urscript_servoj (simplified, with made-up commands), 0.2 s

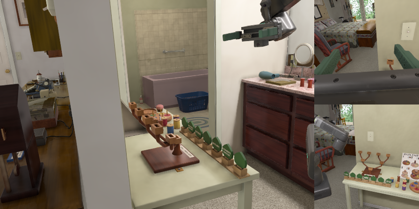R joints 31 7 114 83 94 61, 361 69 437, 40 92 -7, 92 -40 -4, 110. Torso joints 430. Base. Camera 220 863 448, 47 -84 -26, -88 -47 -7
servoj([0.5344, 0.1173, 1.9904, 1.4459, 1.6431, 1.0657])
rq_move(0)
set_torso([0.430])
set_base([0.000, 0.000, 0.0000])

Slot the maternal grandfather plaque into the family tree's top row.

servoj([0.5641, 0.1448, 1.9839, 1.4120, 1.6437, 1.0309])
rq_move(93)
set_base([0.000, 0.000, 0.0001])
